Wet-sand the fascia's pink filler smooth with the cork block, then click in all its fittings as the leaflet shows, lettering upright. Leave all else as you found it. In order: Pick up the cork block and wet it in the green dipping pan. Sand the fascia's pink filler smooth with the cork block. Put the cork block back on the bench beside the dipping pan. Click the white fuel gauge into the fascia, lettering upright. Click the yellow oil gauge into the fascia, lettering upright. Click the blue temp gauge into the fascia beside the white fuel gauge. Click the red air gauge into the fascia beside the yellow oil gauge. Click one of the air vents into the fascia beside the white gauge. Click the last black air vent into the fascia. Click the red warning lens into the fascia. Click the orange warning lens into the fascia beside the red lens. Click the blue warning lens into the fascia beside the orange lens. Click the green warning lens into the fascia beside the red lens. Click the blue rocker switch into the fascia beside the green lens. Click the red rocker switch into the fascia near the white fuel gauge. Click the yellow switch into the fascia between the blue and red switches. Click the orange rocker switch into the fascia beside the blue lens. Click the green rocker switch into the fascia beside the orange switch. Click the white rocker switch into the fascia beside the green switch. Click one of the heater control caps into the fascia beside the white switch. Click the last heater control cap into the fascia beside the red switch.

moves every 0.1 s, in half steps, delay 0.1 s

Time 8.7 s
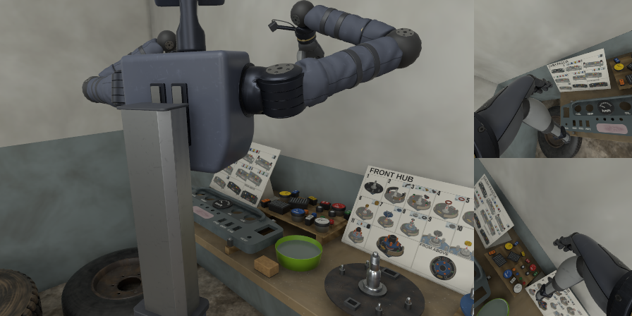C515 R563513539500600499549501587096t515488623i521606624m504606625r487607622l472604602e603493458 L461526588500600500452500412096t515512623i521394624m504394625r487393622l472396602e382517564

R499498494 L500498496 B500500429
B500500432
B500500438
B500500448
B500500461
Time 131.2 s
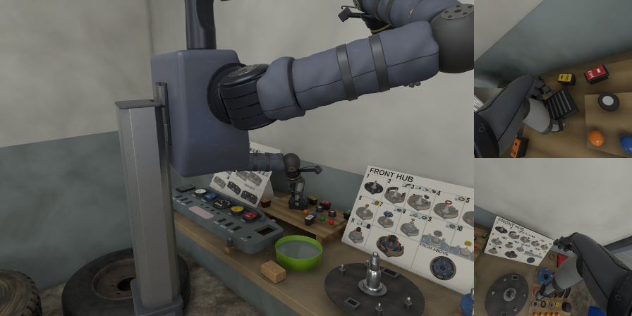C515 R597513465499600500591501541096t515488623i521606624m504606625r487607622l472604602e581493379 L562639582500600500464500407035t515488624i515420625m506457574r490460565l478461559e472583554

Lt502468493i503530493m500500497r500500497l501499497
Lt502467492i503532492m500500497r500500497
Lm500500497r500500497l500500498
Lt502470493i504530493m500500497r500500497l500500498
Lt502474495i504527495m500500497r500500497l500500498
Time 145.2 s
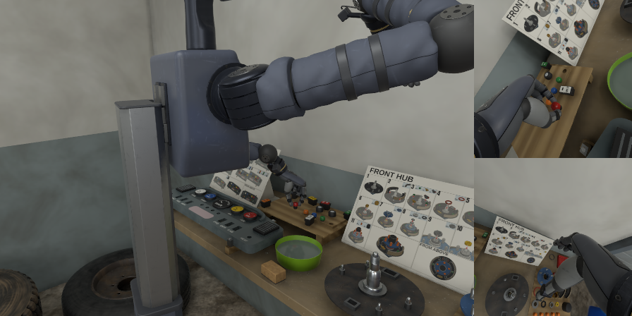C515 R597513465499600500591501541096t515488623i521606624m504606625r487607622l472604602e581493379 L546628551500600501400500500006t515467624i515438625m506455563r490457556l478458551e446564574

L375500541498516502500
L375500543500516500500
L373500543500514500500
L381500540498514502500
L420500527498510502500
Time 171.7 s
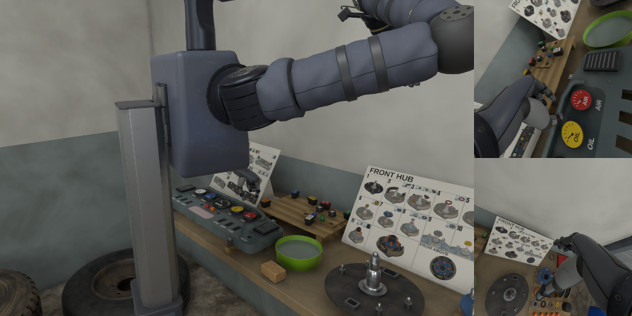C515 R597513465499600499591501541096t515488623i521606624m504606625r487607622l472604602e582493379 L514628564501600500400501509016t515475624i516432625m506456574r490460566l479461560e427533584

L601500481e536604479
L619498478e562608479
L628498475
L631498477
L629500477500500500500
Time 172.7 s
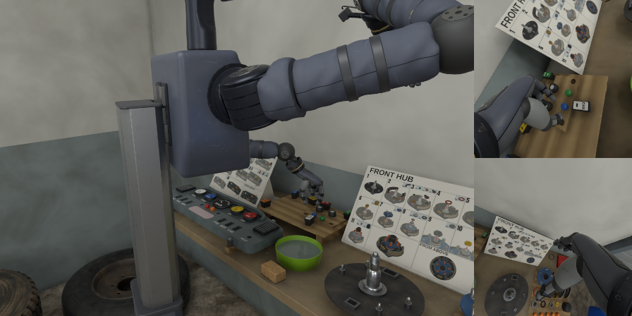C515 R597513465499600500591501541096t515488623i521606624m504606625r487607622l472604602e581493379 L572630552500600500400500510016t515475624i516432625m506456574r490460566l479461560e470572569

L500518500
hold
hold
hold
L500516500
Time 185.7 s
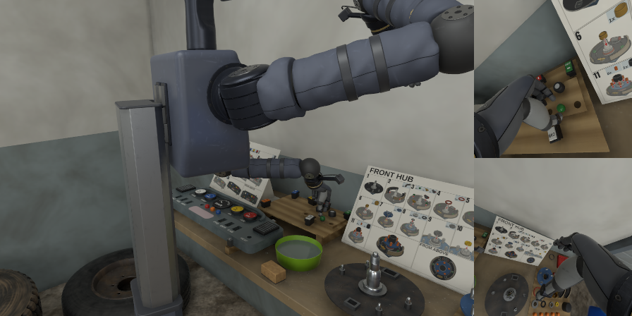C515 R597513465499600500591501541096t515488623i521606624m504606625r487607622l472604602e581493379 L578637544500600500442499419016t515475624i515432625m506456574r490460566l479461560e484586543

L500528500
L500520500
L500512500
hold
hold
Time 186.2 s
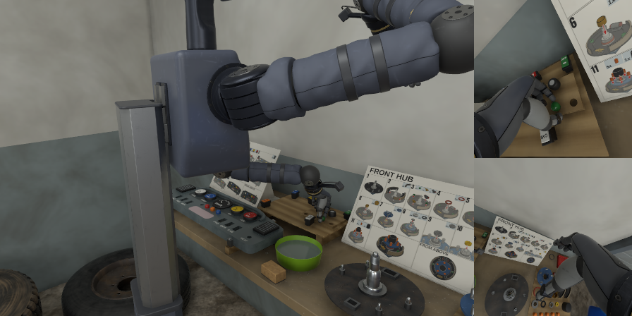C515 R597513465499600500591501541096t515488623i521606624m504606625r487607622l472604602e582493379 L578642544500600500442500419016t515475624i515432625m506456574r490460566l479461560e484587541

Lt501494500i500503500
hold
Lt500495500i500504500
Lt500497500i500504500
Li500504500
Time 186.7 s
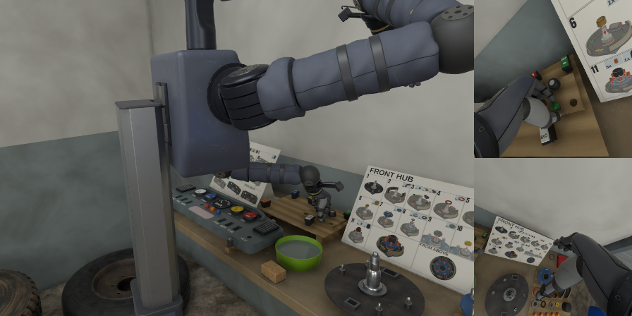C515 R597513465499600500591501541096t515488623i521606624m504606625r487607622l472604602e582493379 L578642544500600500442500419009t515469624i515434625m506456574r490460566l479461560e484587541

Li500504500
Lt500496499i500504499
Lt500491497i501509497m500500497r500500497l500500498
Lt501486496i502513496l501500497
Lm500500497r500500497
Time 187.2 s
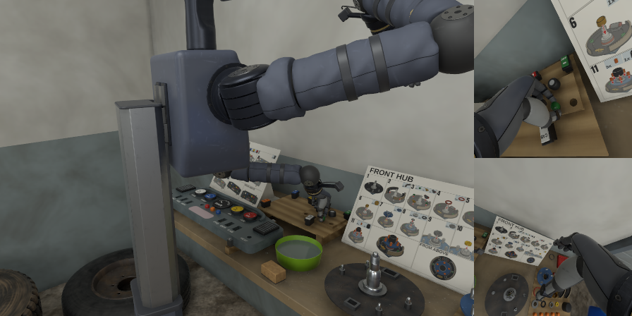C515 R597513465499600500591501541096t515488623i521606624m504606625r487607622l472604602e582493379 L578642544500600500442500419005t515467624i515437625m506456572r490460564l479461558e484587541

Lm500500497r500500497l501499497
Lm500500497r500500497
Lm500500497r500500497l500500498
Lm500500497r500500497l500500498
hold
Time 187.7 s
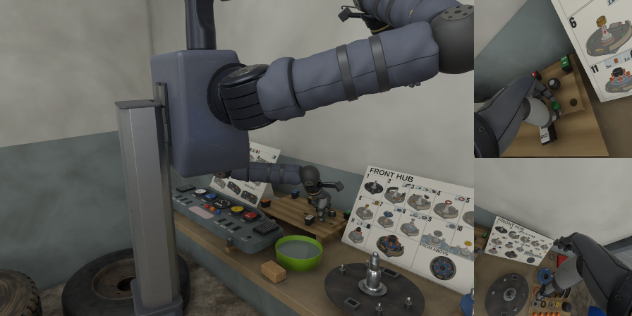C515 R597513465499600500591501541096t515488623i521606624m504606625r487607622l472604602e581493379 L578642544500600500442500419005t515466624i515437625m506456568r490460560l479460555e484587541

L498490500m500500497r500499497l500499498
L500466500
L490444503m500500497l500499498
L465438513500504500500e469492537
L432450524500508500500m500499498r500499499
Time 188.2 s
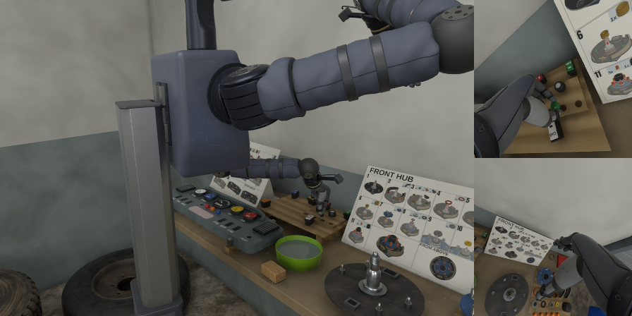C515 R597513465499600500591501541096t515488623i521606624m504606625r487607622l472604602e581493379 L575632545500600500441500419005t515466624i515437625m507456563r490459557l478459551e481586546

L401474534500512500500
L379492540500516500500
L373500543500516500500r499498500
L373500543500516502500e369442563
L375500543500516502500e373422563
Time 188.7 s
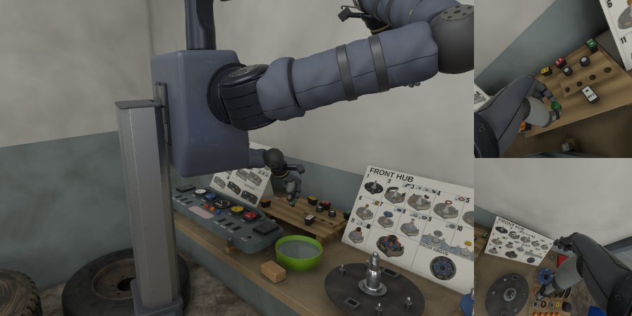C515 R596513465499600500591501541096t515488623i521606624m504606625r487607622l472604602e582493379 L544629556500600501430500428006t515466624i515437625m507455562r490457556l478459551e449578562

L375500543500514500500e378402558
L375500543500514500500
L375500543500516500500
L377500542500516502500
L383500540500514502500e479330562
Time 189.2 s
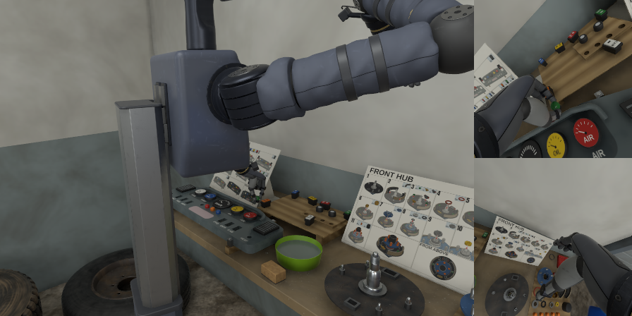C515 R596513465499600500591501541096t515488623i521606624m504606625r487607622l472604602e582493379 L510628569500600501421501439006t515466624i515437625m507455562r490457556l478459551e422544577

L393500537500512500500e534328567
L400500532498514500500e571348558
L395500535498514502500
L383500540500514502500
L377498542500514500500
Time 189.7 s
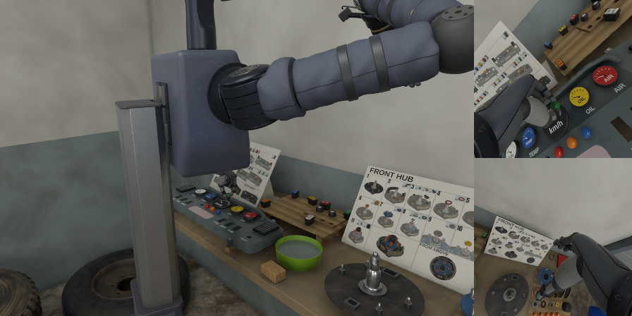C515 R597513465499600500591501541096t515488623i521606624m504606625r487607622l472604602e581493379 L481629579500600501413500450006t515466624i515437625m507455562r490457556l478459551e437508590

L379498540498514500500
L402512532498512500500
L432530524500508500500
L463538511
L486534505
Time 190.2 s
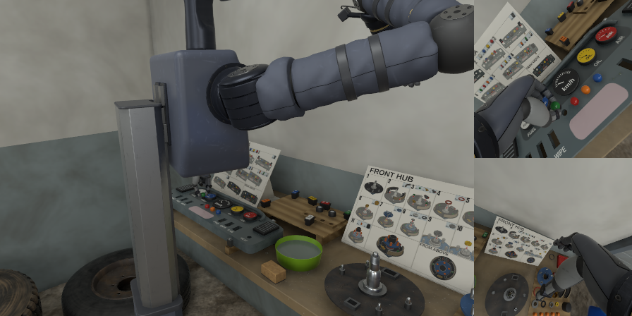C515 R596513465499600500591501541096t515488623i521606624m504606625r487607622l472604602e581493379 L458634587500600500409500458006t515466624i515437625m507455562r490457556l478459551e435508589

L500522500
hold
hold
hold
L498504500502500500500
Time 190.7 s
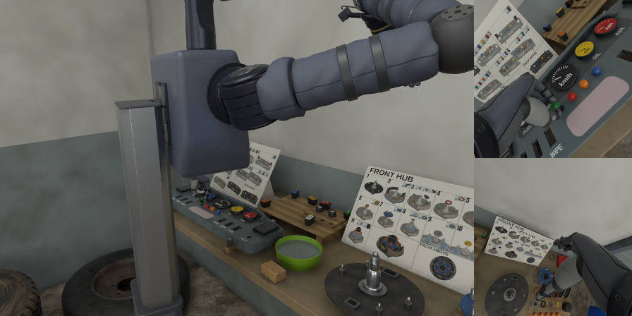C515 R597513465499600500591501541096t515488623i521606624m504606625r487607622l472604602e582493379 L458636587500600501409500458006t515466624i515437625m507455562r490457556l478459551e433510589

L498510498
L498510498502500498500
L500506500
L500506500
L502508500
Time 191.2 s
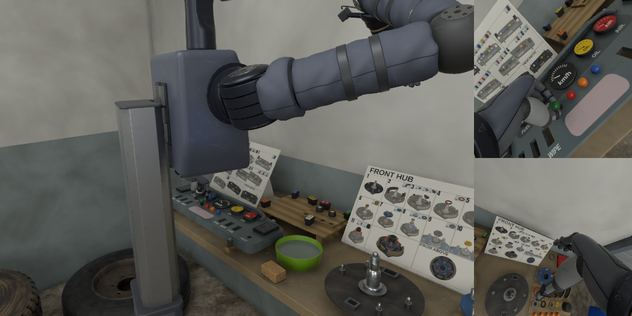C515 R597513465499600500591501541096t515488623i521606624m504606625r487607622l472604602e582493379 L457639587501600502409502458006t515466624i515437625m507455562r490457556l478459551e431513588

L500510500
L500510500
L500508500
L500506500
hold
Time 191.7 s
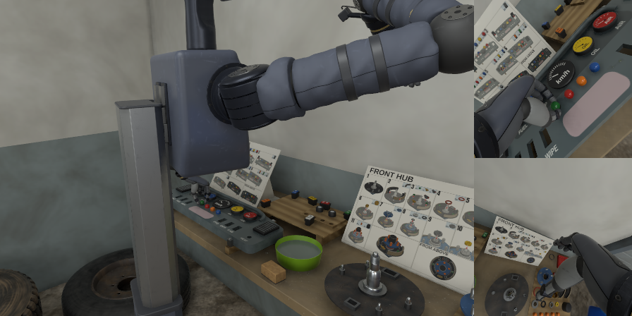C515 R597513465499600500591501541096t515488623i521606624m504606625r487607622l472604602e582493379 L457641587501600502409501458006t515466624i515437625m507455562r490457556l478459551e429515587

hold
L500500500
hold
Lt501491497i501509497
Lt500497499i500503499
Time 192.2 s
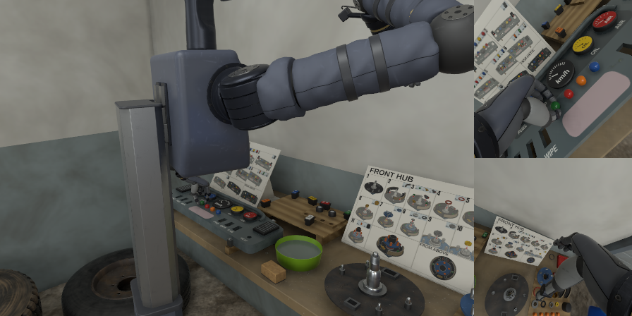C515 R597513465499600500591501541096t515488623i521606624m504606625r487607622l472604602e582493379 L458641587501600502409502458006t515467624i515437625m507455562r490457556l478459551e429516587

Lt500501500i500499500
Lt500502500i500498500
Lt500503500i500497500
Lt500504500i500497500
hold
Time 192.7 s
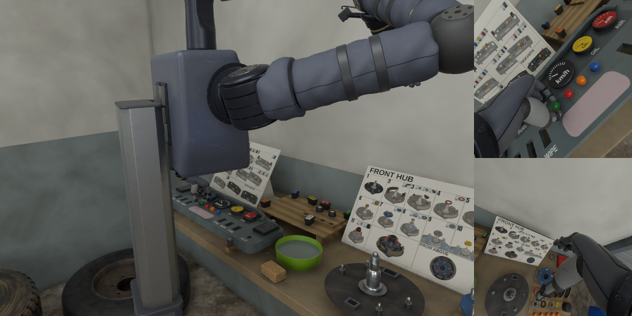C515 R597513465499600500591501541096t515488623i521606624m504606625r487607622l472604602e582493379 L458641587501600502409502458011t515470624i515433625m507455562r490457556l478459551e429516587

Li501500500
L500496498i500501500
L500476498t500501500
L500460500t500503500i499500500m500501504r500502503l500501501
L500472500i500499500m500502507r500501503l501502505
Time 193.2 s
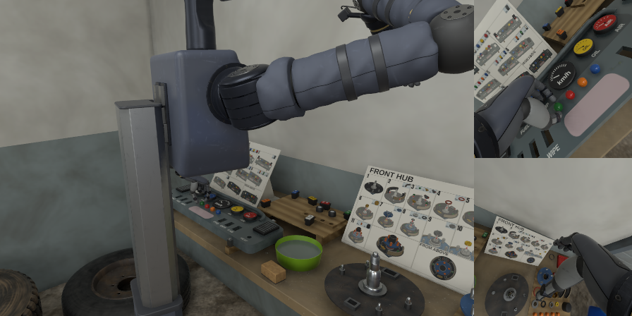C515 R596513465499600499591501541096t515488623i521606624m504606625r487607622l472604602e582493379 L457636587501600502409502458013t515472624i515433625m507455563r490457557l478459551e433511588

L502492500498500502500t500497500i500503500m500501511r500502509l501502508
L500502500i500504500
L500502502i500504500
L500504502498500500500t500497500i500504500
L502504502t500497500i501504500
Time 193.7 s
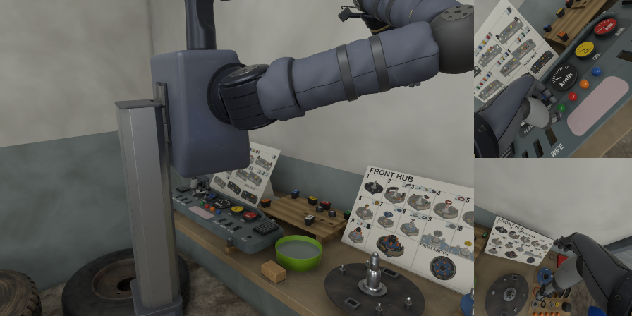C515 R597513465499600500591501541096t515488623i521606624m504606625r487607622l472604602e582493379 L457636587500600501409500458008t515469624i515437625m507456574r490459566l479461559e433510589

L502506500i501504500
L500510498t500497500i501505500
L498516500t500497500i500504500
L498518500t500497500i500503500
L500516500t500497500
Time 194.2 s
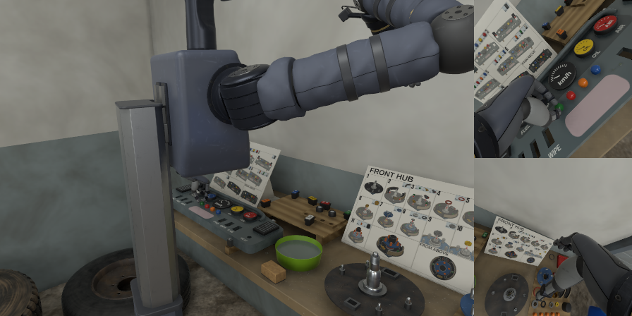C515 R597513465499600500591501541096t515488623i521606624m504606625r487607622l472604602e582493379 L458639587500600500409500458000t515465624i516444625m507456574r490459566l479461559e431513588

L498516498t500495498i501506498
L496516498m500500498r500500499l500500499
L496516498t501494498r500500498l500500498
L496516498m500500497
Lr500500498
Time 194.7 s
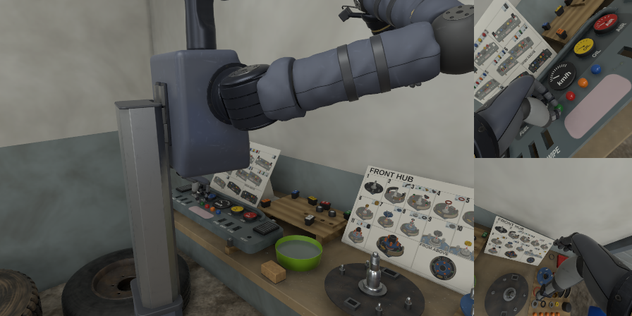C515 R597513464499600500591501541096t515488623i521606624m504606625r487607622l472604602e582493379 L458639587500600501409501458000t515466624i516445624m507456572r490459564l478461558e430514588

hold
hold
L496488498t500497499i500502499
L502462500500498500500t501500500i500501500r500500501
L532446501504486498500t500505501i500495501m500500501
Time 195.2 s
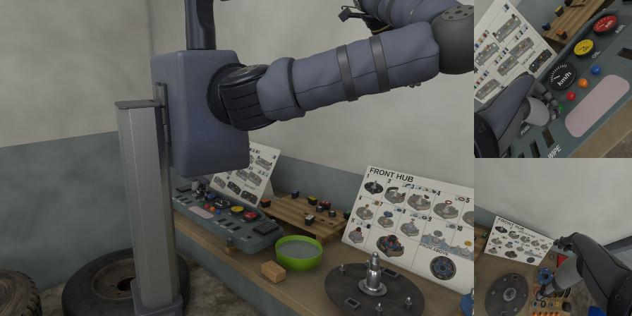C515 R597513465499600499591501541096t515488623i521606624m504606625r487607622l472604602e582493379 L458636587500600501409501458000t515463623i517447624m507456571r490460563l478461557e433510589

L564446501506470496500t500514501i499485501m500500502r500500502l500500501e537462509
L596466498507454493500t500511501i499485501l500500502
L614488496509442491500t500507500m500500502
L620498500507438489500r500500501
L617502502507438487500
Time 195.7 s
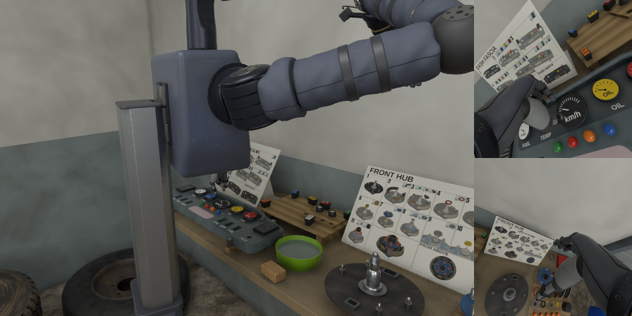C515 R597513464499600500591501541096t515488623i521606624m504606625r487607622l472604602e581493379 L485628587505599509436510424017t515476624i516431625m507456574r490460565l478461559e431515588

L617502504507438487500
L618502500505438488500
L626500497505438484500e546700426
L632502497504436482500e598680426
L634502499502436482500e634652425
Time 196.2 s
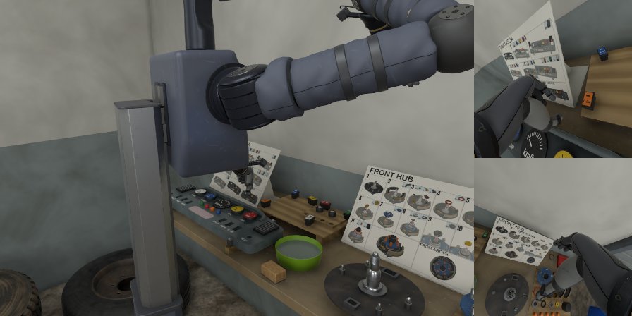C515 R596513465499600500591501541096t515488623i521606624m504606625r487607622l472604602e582493379 L518628588512598518492519402018t515476624i516431625m507456574r490460566l478461559e433566569

L633502501502436480500e654616427
L623502512502436478500e661578434
L612500523502436476500e658544443
L598500542502436476500e647514458
L581500561502436474500e636490473
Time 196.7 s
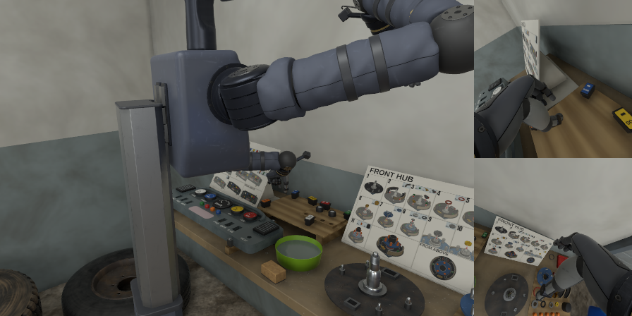C515 R597513465499600499591501541096t515488623i521606624m504606625r487607622l472604602e581493379 L551629593518595527553514416018t515476624i516431625m507456574r490460566l478461559e475584552

L564502573500440474500
L550506574498446476500
L533514555498462482500
L512522527501482490500
L499520510
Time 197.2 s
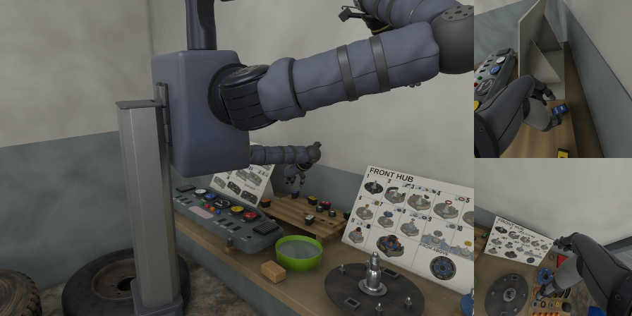C515 R597513465499600499591501541096t515488623i521606624m504606625r487607622l472604602e581493379 L563631608522592534583501445018t515476624i516431625m507456574r490460566l478461559e500576549

hold
hold
hold
hold
hold
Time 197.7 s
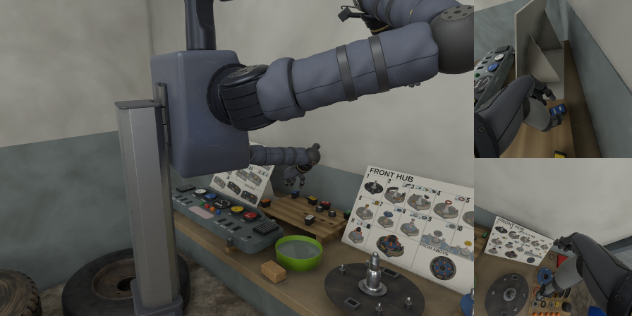C515 R597513465499600500591501541096t515488623i521606624m504606625r487607622l472604602e581493379 L563632608522591534583501445018t515476624i516431625m507456574r490460566l478461559e500576549

L498512502
L496524504498500498500
L498530502
L500530500
L500522500
